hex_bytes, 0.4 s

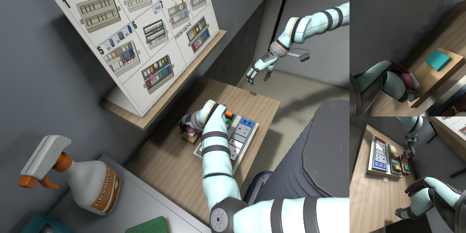R 260 549 567, 0 100 0, -98 0 -19, 43, tips 13 11 104, 18 68 105, 4 67 105. L -23 628 406, 0 100 0, 82 0 -57, 37, tips 13 -14 104, 18 -63 105, 4 -64 105. Base. Camera 671, -11 79 61, 99 14 0

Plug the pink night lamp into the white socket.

8008008008008008007588008008008008008008008008008048037D7800800800BAD800800800800800800800800800800800800
